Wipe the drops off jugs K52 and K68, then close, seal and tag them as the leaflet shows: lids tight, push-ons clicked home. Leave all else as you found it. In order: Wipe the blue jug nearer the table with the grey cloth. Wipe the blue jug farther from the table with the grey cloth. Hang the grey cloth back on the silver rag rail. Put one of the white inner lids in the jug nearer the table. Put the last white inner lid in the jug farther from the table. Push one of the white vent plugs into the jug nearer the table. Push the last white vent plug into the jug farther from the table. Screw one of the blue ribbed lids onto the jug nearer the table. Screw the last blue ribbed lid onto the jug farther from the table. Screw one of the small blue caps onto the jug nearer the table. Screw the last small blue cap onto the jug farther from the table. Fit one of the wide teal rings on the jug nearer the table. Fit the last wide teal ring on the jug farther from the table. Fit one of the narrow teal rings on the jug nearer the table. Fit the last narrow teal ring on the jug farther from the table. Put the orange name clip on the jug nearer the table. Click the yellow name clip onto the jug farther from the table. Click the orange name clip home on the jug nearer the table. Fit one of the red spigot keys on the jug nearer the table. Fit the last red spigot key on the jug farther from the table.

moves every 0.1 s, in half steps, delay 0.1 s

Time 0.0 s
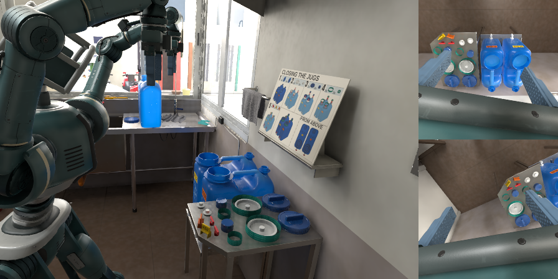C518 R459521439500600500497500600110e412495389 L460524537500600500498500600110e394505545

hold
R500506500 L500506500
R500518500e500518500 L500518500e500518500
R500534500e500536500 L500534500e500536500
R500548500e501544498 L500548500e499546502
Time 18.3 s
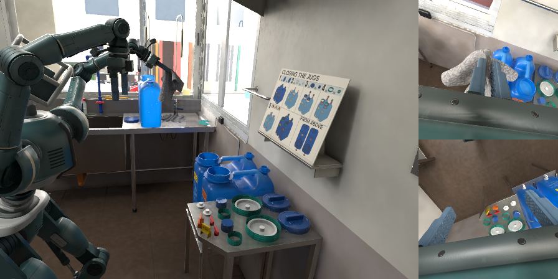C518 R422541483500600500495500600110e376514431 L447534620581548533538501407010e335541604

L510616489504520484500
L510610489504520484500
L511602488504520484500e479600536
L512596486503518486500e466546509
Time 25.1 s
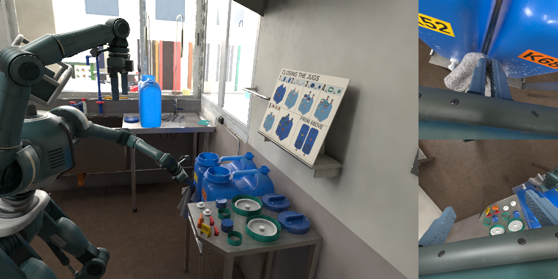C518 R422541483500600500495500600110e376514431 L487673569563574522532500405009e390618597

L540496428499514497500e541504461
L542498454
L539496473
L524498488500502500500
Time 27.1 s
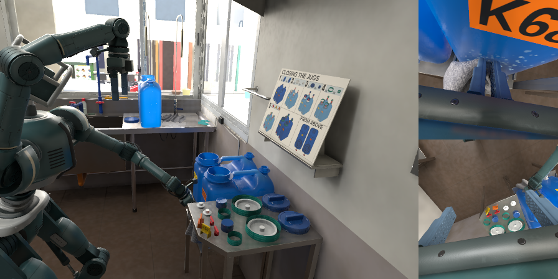C518 R422541483500600500495500600110e376514431 L498703558565574518526500404009e400631575

L503576495
L506560485500502500500
L510532469
L513510457
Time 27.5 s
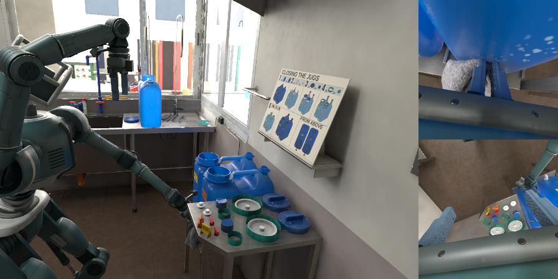C518 R422541483500600500495500600110e376514431 L499715555565574517526500403009e402636563

L517498450
L515490454
L512466468
L510442485
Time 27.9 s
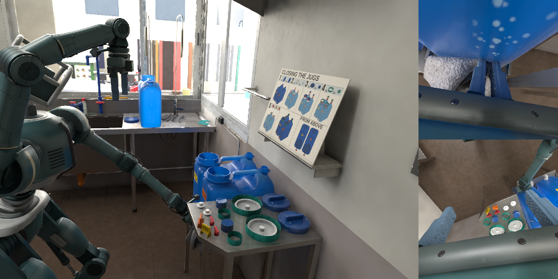C518 R422541483500600500495500600110e376514431 L502713546565574518526500403009e404635557

L506424497
L505412503
L506408505
L506408505
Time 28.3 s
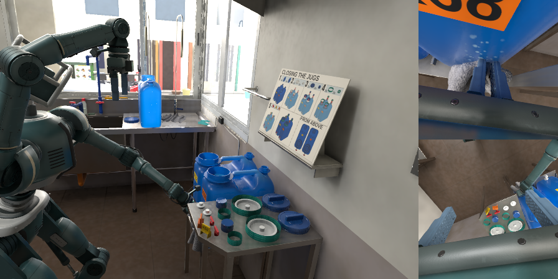C518 R422541483500600500495500600110e376514431 L502696545564575517526500403009e404630568

L509406505
L509408505
L508418506
L508436506
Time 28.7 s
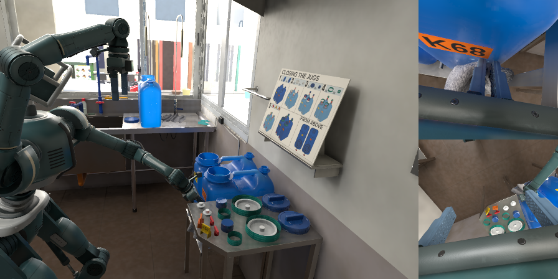C518 R422540483500600501495500600110e376514431 L502678545564575517525500403009e405624575

L508464506
L510484507
hold
hold
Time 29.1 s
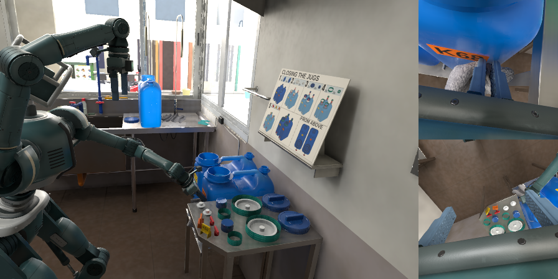C518 R422540483500600500495500600110e376514431 L502675545564575517525500403009e405623576

hold
L480476508
L457452514
L430436522500500496500
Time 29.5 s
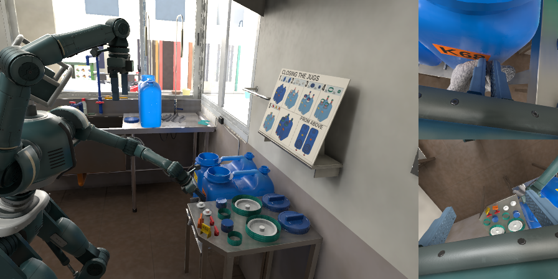C518 R422541483500600500495500600110e376514431 L498670546565574517526500403009e402622581

L415424528
L420416546501500494500
L433412564504500488500
L446410582507500483500
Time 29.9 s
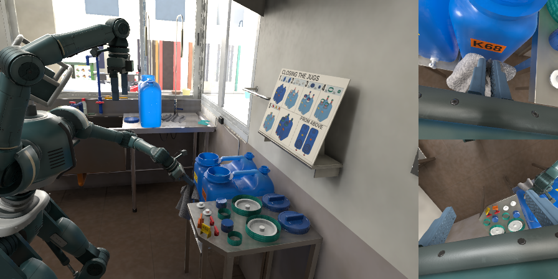C518 R422541483500600501495499600110e376514431 L482652555570570518526499403009e391616598

L454406589506500480500
L456406592507500479500e420442566
L458406593507500479500e415436559
L459406591504500479500
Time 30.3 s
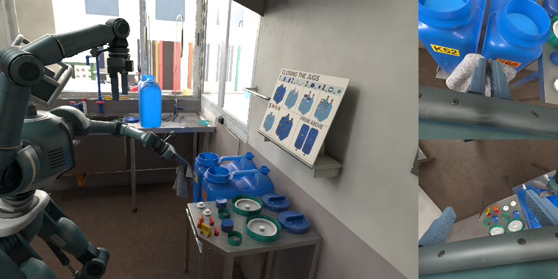C518 R422541483500600501495499600110e376514431 L472632574579557521526500403009e374605613

L460404590504500479500
L463402584506498480500
L465400579504498484500
L466396573505498487500
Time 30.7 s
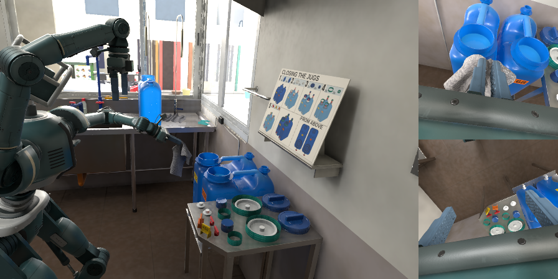C518 R422541483500600501495500600110e376514431 L464612592586545524527500404009e354592619

L469392567504498488500
L472390562502496492500
L477386558501496494500
L480384551501494498500
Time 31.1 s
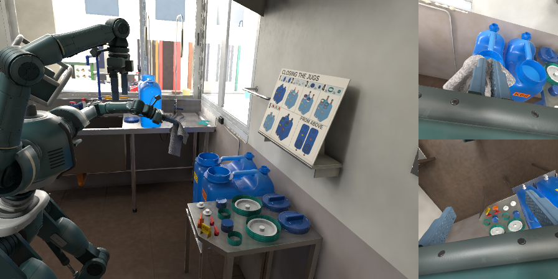C518 R422541483500600500495500600110e376514431 L458588605588539527529500404009e343585620

L481380544500494500500
L485376537499492502500
L488374532498492504500
L490374528497490505500e606496483
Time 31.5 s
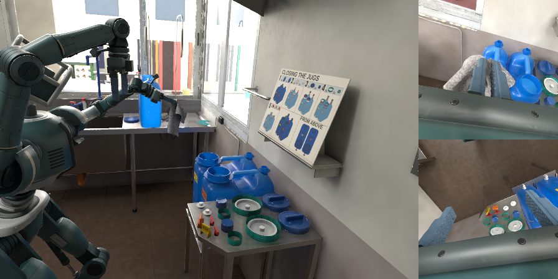C518 R422541483500600500495500600110e376514431 L454561614586541530533500406009e354586620

L490372528497490505500e613470473
L490370528497490505500e609444464
L489370526499490506500
L491372527499488506500
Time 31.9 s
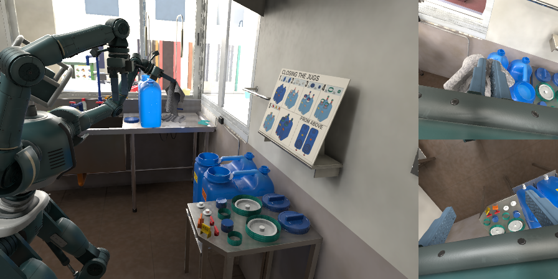C518 R422541483500600500495500600110e376515431 L452534620583546533537499407009e376576613

L489378526499488506500
L492400520498490504500
L494426515499492502500e504424466
L496462512e494456486
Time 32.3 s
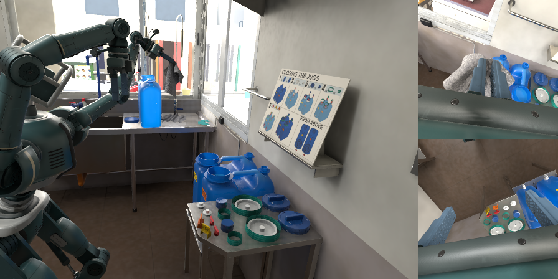C518 R422541483500600500495500600110e376514431 L450513624579550536542499409009e383557603

L498486508
hold
L502500501500496500500
hold
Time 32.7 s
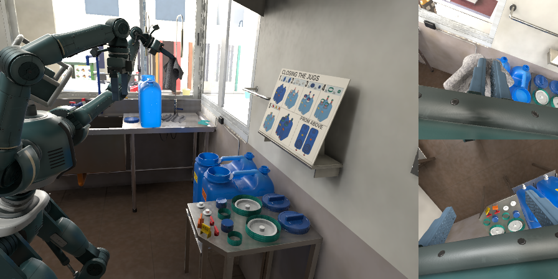C518 R422541483500600500495500600110e376514431 L450511625579549537543500410009e382555602

hold
hold
hold
hold
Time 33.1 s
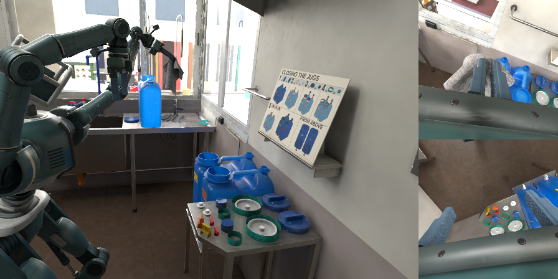C518 R422541483500600500495500600110e376514431 L450511625578549538544500410009e382555602

hold
hold
hold
hold
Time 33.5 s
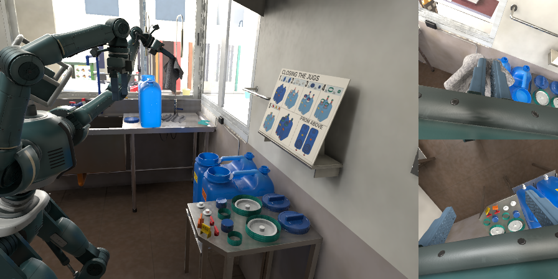C518 R422541483500600500495500600110e376514431 L450511625578549538544500410009e382555602

hold
hold
hold
hold
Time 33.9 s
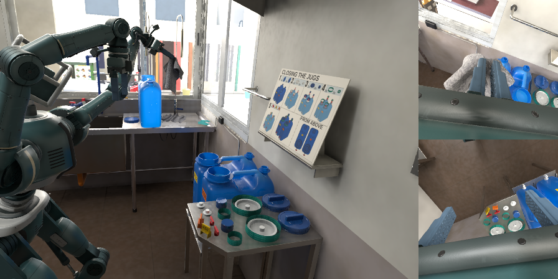C518 R422541483500600500495500600110e376514431 L450511624578549538544500410009e382555602

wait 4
L497532496501502498500
L493566492502508496500
L489600490503514495500
L484618487501518494500
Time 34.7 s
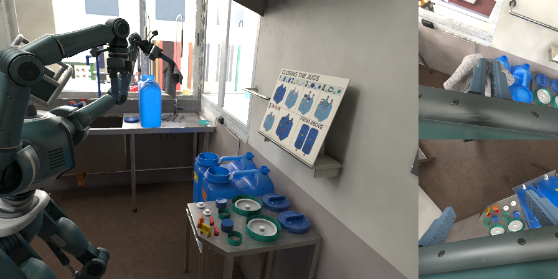C518 R422541483500600500495500600110e376514431 L449523623582547534539500408009e378568610

L482628484501520494500
L482630479501520494500
L483630477501522494500
L481630476501522494500e321510510
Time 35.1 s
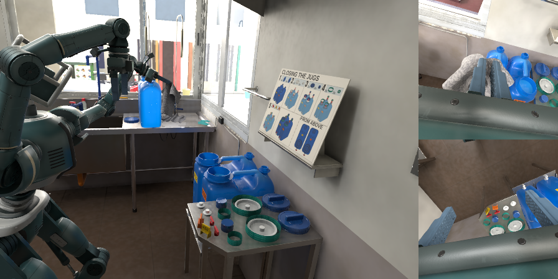C518 R422541483500600500495500600110e376514431 L445551619587542525527500404009e350584620

L483630477501522494500e338492490
L485630476501520494500e371492480
L492632480499518497500
L499630481499514502500
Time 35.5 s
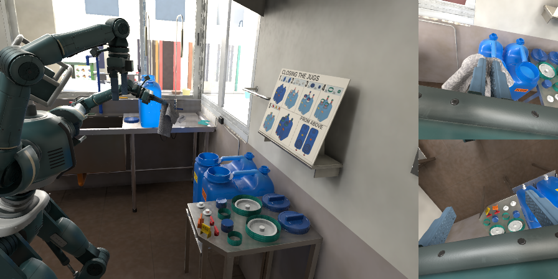C518 R422541483500600500495500600110e376514431 L443578615591538513515500401009e322582617

L508628484500508504500
L516626483499504506500
L524626485497500510500
L532624487498496512500
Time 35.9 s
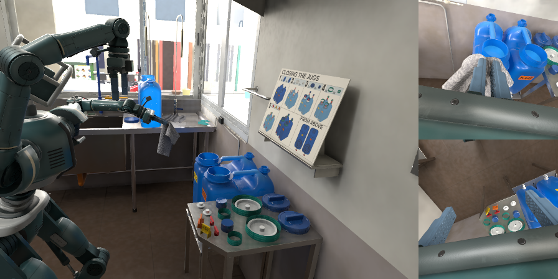C518 R422541483500600500495500600110e376514431 L446605612590542511512500401009e322582617

L540622487498490517500
L547620488499486520500
L554620492497484523500
L557618494494480524500
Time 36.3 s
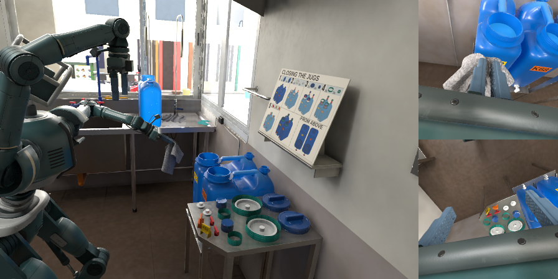C518 R422541483500600500495500600110e376514431 L456631610582555518521500402009e340587620

L561618491493478526500
L561616491493476526500
L560614493491476525500e615538474
L557606494492478520500e604540466
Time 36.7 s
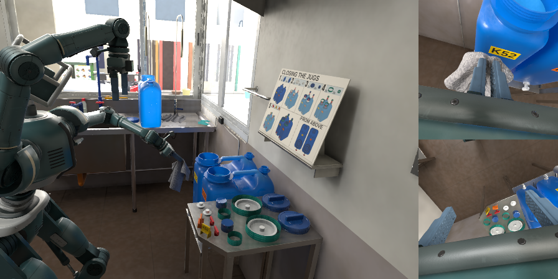C518 R422541483500600500495500600110e376514431 L469657608566570526536500407009e365595617

L555580499495486513500e583532467
L547562504495492509500
L545542510498496504500
L537536511
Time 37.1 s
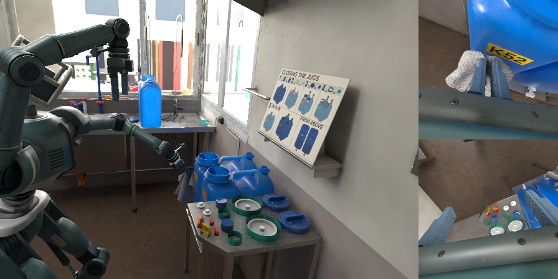C518 R422541483500600500495500600110e376515431 L480671608559576528542500409009e380602610

L523520508
L507506504
hold
hold
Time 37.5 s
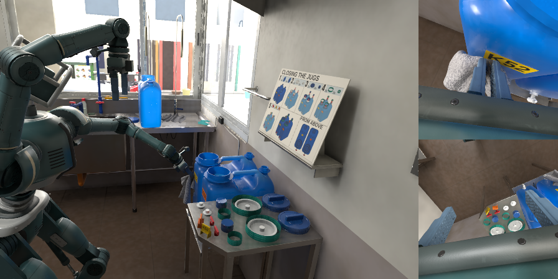C518 R422541483500600500495500600110e376515431 L482674609559575528542500409009e382603608

hold
hold
hold
L504500502
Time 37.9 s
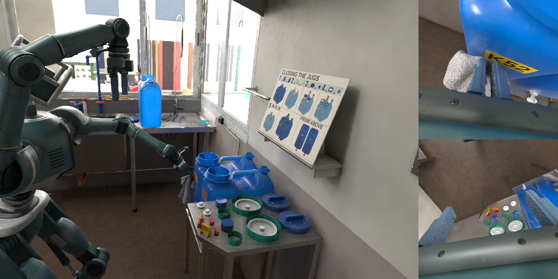C518 R422541483500600500495500600110e376515431 L482674609559575528542500409009e382603609

hold
L504500500
L504510500
L504538502
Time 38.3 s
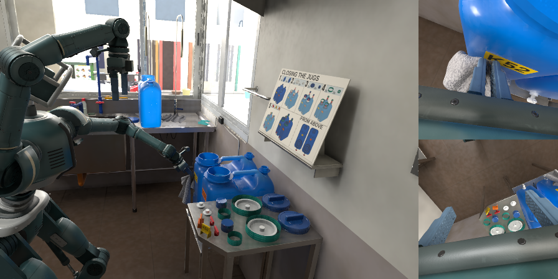C518 R422541483500600500495500600110e376515431 L483675609559575528542500409009e383604608

L502568501
L502586501
L503592499
L503594499
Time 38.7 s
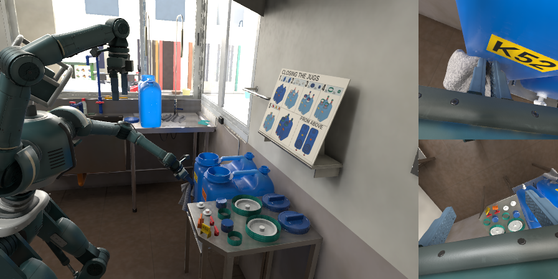C518 R422541483500600500495500600110e376515431 L483691610559576528542500409009e387612603

L503594499
L502592501
L503582495
L507560483
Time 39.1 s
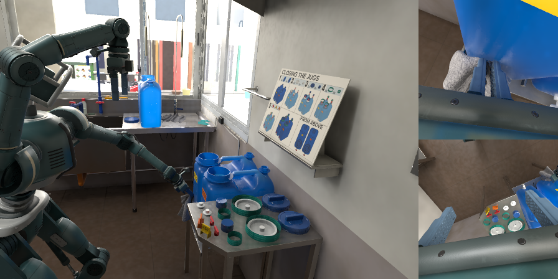C518 R422541483500600500495500600110e376515431 L484711609559575528542500409009e392624593

L509528475
L510490476
L510456481
L507428490
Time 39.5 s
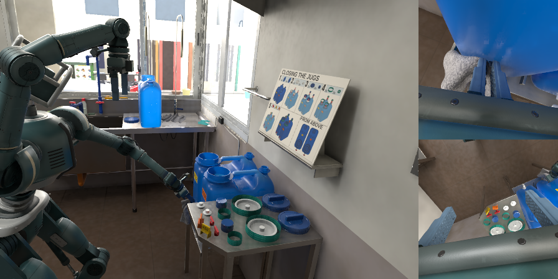C518 R422541483500600500495500600110e376515431 L486711604559575528543500410009e393625591

L505410498
L505402503
L507400504
L507400504
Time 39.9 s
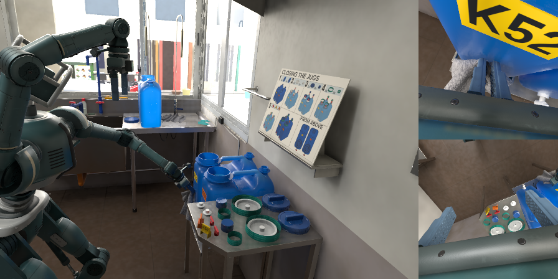C518 R422541483500600500495500600110e376515431 L486692604559576528543500410009e389615601

L507404504
L507416504
L510434503
L510462503
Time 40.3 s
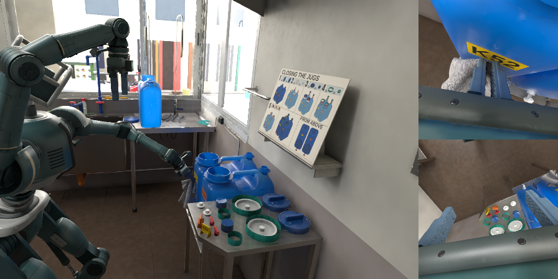C518 R422540483500600500495500600110e376515431 L485676604558577528543501410009e386608605

hold
hold
L496498498501498498500
L480484494500500496500
